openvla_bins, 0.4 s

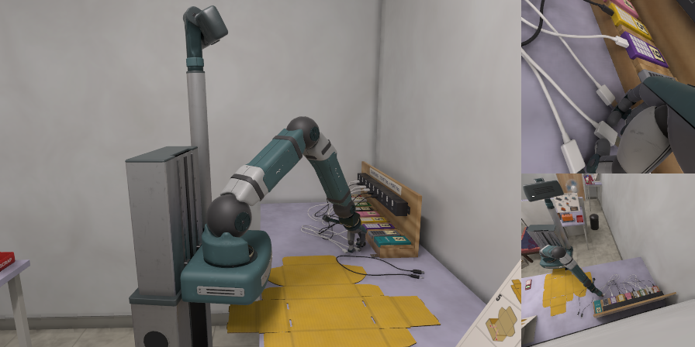R 372 303 1385, 3 98 19, 73 -15 67, 11, tips 18 28 106, 18 65 107, 6 44 66. Base. Camera 580, -3 -98 -20

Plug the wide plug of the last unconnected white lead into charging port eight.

126 128 130 128 127 128 30 128 128 128 128 128 128 128 128 128 128 128 128
